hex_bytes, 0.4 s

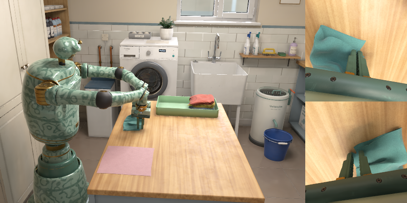R -65 764 1553, -5 100 4, -100 -5 7, 14. L -63 763 1670, 0 100 -6, 95 -2 -33, 2. Base. Camera 778, 0 36 93, 100 -1 0

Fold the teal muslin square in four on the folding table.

7FF8438018117FA817FFF800800800800800800F33800800800
